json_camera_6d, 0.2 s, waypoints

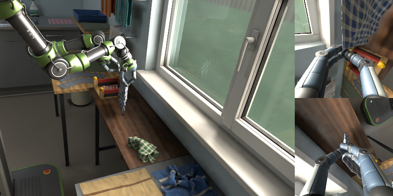R -115 -82 1322, -11 87 48, -99 -14 3, 0, tips 0 -2 144, 12 -1 144, -12 8 147. L -193 -180 1463, 60 50 62, -69 72 8, 0, tips 0 4 144, 12 -3 146, -12 -4 146. Base. Camera 822, 10 -87 -48
{"right": {"position": [-0.115, -0.082, 1.322], "rotation": [-0.089, 0.470, -0.878, -0.990, -0.137, 0.027], "gripper": 0.000, "thumb": [0.000, -0.002, 0.144], "index": [0.012, -0.001, 0.144], "middle": [-0.012, 0.008, 0.147]}, "left": {"position": [-0.193, -0.180, 1.463], "rotation": [0.411, 0.476, -0.777, -0.685, 0.724, 0.081], "gripper": 0.000, "thumb": [0.000, 0.004, 0.144], "index": [0.012, -0.003, 0.146], "middle": [-0.012, -0.004, 0.146]}, "base": [0.000, 0.000, 0.000]}

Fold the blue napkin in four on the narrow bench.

{"right": {"position": [-0.115, -0.082, 1.322], "rotation": [-0.089, 0.470, -0.878, -0.990, -0.137, 0.027], "gripper": 0.000, "thumb": [0.000, 0.027, 0.124], "index": [0.012, -0.020, 0.132], "middle": [-0.012, -0.020, 0.132]}, "left": {"position": [-0.193, -0.180, 1.463], "rotation": [0.411, 0.476, -0.777, -0.685, 0.724, 0.081], "gripper": 0.000, "thumb": [0.000, -0.026, 0.124], "index": [0.012, 0.021, 0.132], "middle": [-0.012, 0.021, 0.132]}, "base": [0.000, 0.000, 0.000]}
